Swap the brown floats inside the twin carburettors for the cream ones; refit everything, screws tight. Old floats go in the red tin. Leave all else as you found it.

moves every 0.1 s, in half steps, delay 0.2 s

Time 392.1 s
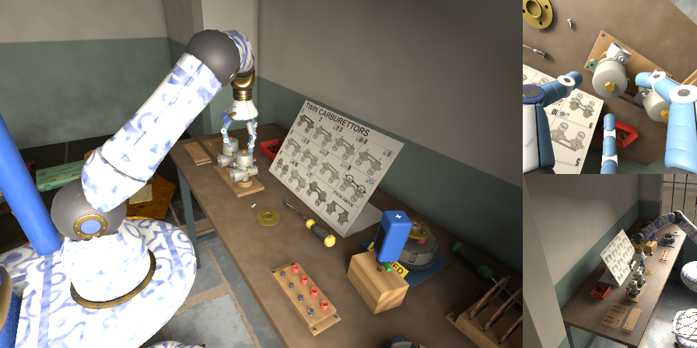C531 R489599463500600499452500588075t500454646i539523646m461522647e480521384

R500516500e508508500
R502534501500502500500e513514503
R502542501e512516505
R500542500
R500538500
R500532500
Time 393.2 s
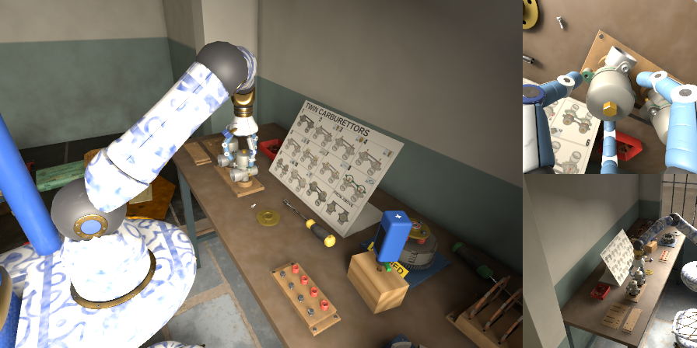C531 R489612463500600499453500588076t500454646i540523646m461522647e484525386

Rt500512500i490494500m510494500
Rt500512500i490494500m510494500
Rt500504500i495497499m506497499
Rt500514496i481489493m519489493
Rt500525490i468482484m531482483
Rt500529487i464480480m535480479
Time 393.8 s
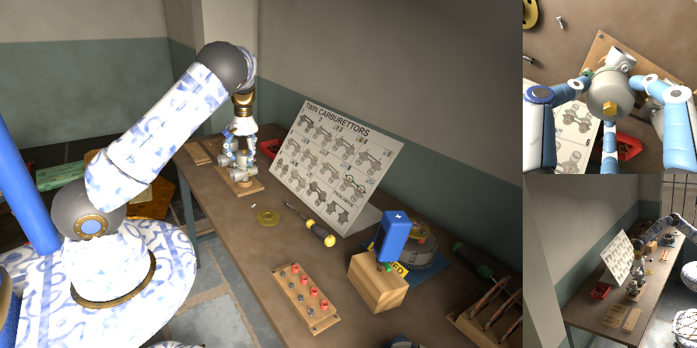C531 R489612463500600499453500588054t500465647i531518646m470517647e484525386

Rt500527488i466481481m534481481
R500496500t500526489i467481482m533482482
R500492500t500525490m532482483
R500482500i468482483
R499472498500504500500
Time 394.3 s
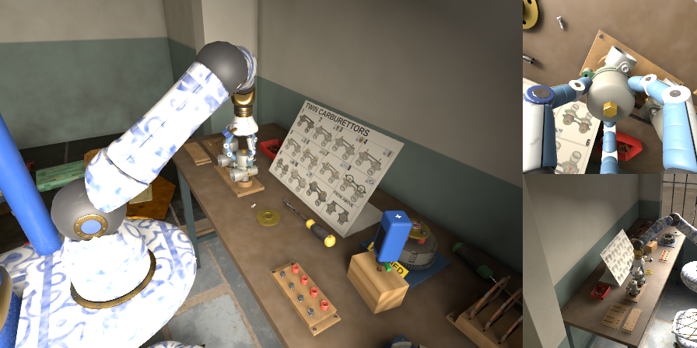C531 R489611463500600499453500588050t500468646i529517646m471516646e484525386

R499476498502516499500t500524490
R500486500502528499500
R500492500500540500500
R500492500500550500500
R498492499500554500500
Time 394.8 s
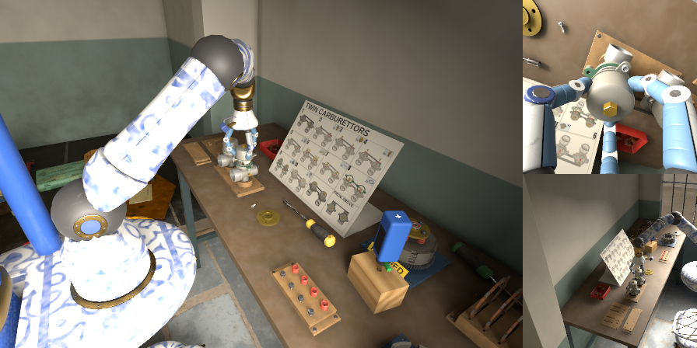C531 R489607463500600500467500594050t500467646i529517646m471516646e481522385

R498492499500554500500
R499494498500554500500e492494502
R500496500500554500500
R500496500500552500500
R500496500500552500500
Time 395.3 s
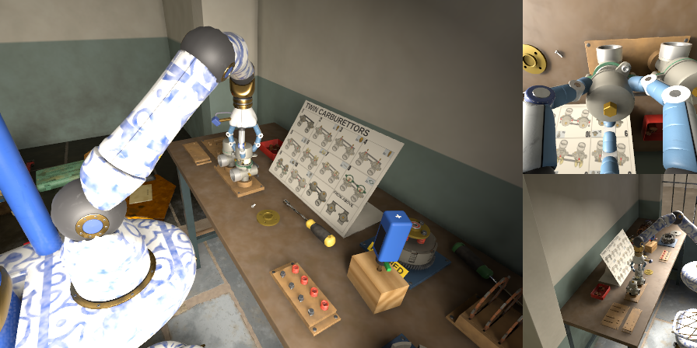C531 R489605463500600500517500599050t500467646i529517646m471516646e478519386

R499496498502554499500
R499496498502554499500
R500496500500554500500
R500500500500554500500
R500500500500548500500
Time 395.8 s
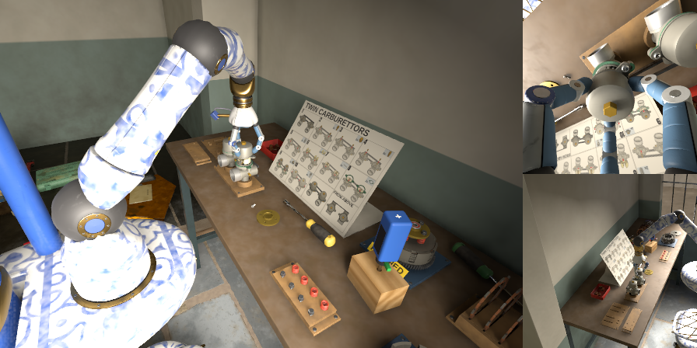C531 R489604463500600500563500578050t500467646i529517646m471516646e473517387

R500498500500538500500
R500498500500526500500
R500498500499516498500
R499498498499508498500
hold
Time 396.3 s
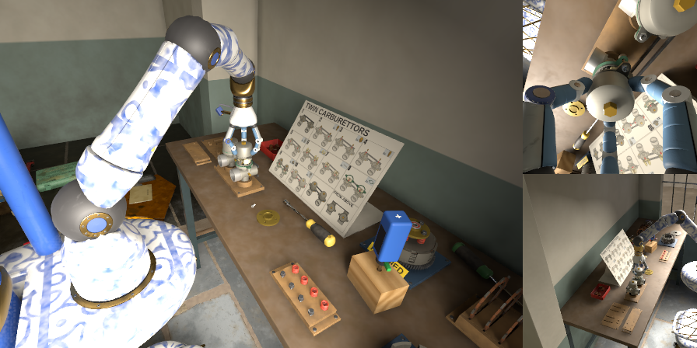C531 R489604463500600500587500550050t500467646i529517646m471516646e471515388

hold
R500508500501500502500
R498518501503500503500
R500522500e514510498
R500518500
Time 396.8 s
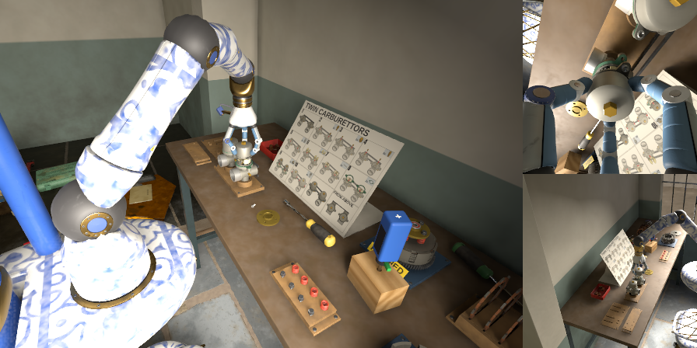C531 R489606463500600500588500548050t500467646i529517646m471516646e471516388

R502510499
hold
Ri468483483m532483483
hold
hold
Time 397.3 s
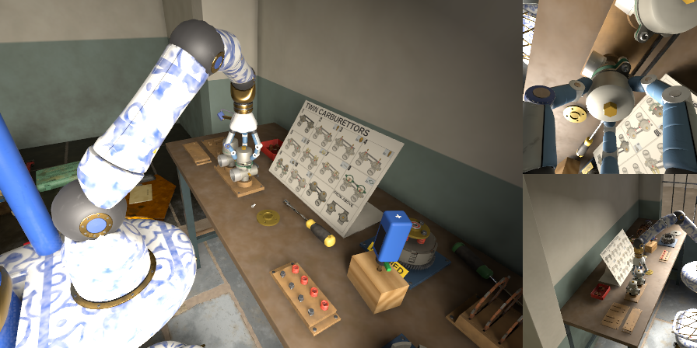C531 R489609463499600501588500548050t500468646i529517646m471516646e473517388

R500500500
R500504500
hold
R500504500
R500504500
R500504500
hold
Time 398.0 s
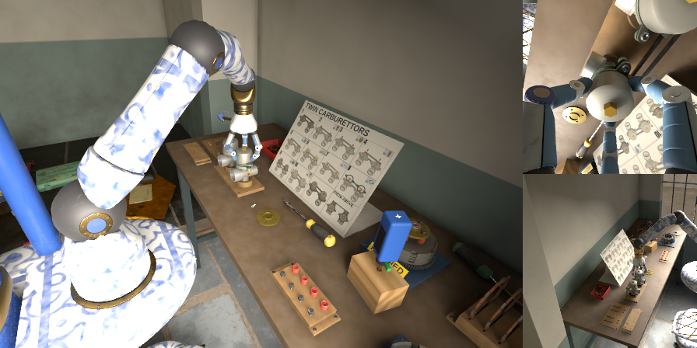C531 R489610463499600501588500548050t500468646i529517646m471516646e473518388

R499502498
hold
hold
R500500500
R500504500
R500506500
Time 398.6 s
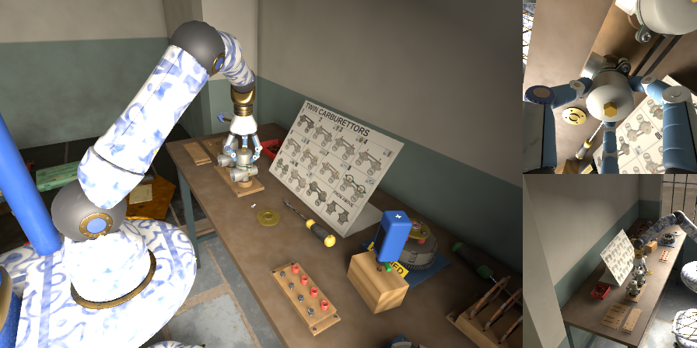C531 R489611463499600501588500548050t500468646i529517646m471516646e473518388

R499506498
hold
hold
hold
R500500500t500519493i473486488m526486488
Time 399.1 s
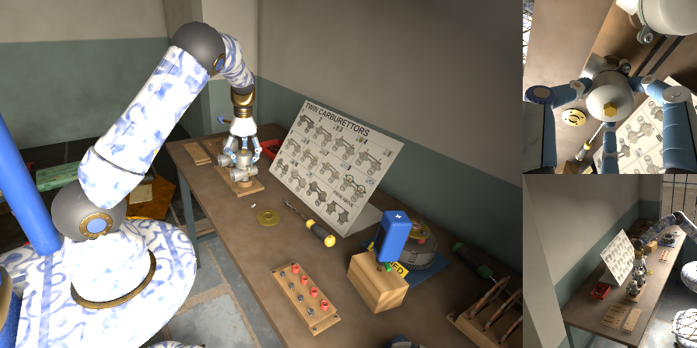C531 R489612463499600501588501548050t500468646i529517646m471516646e474518389

Rt500508498i489494497m511494497
Rt500499500i500500501m500500501
Rt500499500i501500500m499500500
Rt500498500i501501500m499501500
Rt500498500i501501499m499501499
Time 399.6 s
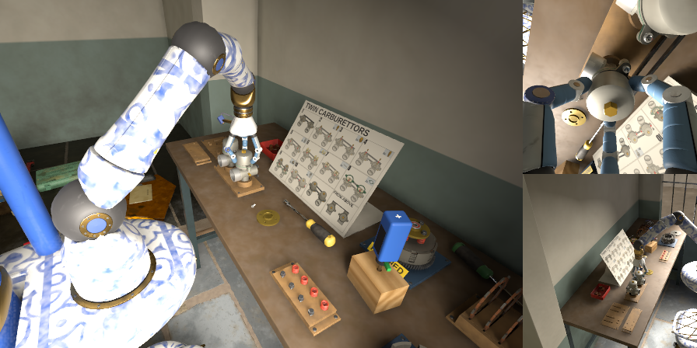C531 R489612463499600501588500548055t500465646i532518647m469518647e474518389

Rt500495500i504502500m496503500
Rt500490501i509505500m490506500
Ri507504500m492505500
Rm495503500
Rt500498500
hold
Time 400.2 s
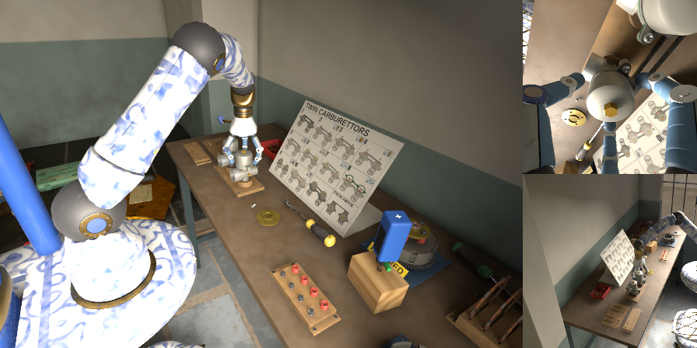C531 R489612463499600501588500548075t500455647i539523646m461523646e474518389

R500498500
R500484500
R500468500
R499454498
R500446500
R500452500
R498466501
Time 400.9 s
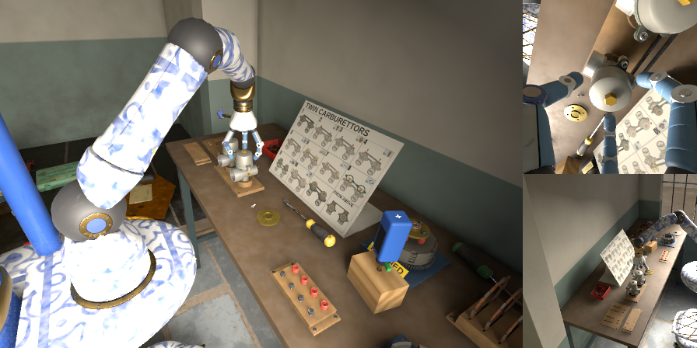C531 R489604463499600501588500548075t500454647i540523646m461523646e471515387

R500482500
hold
hold
hold
Rt500495501i504502501m496502501
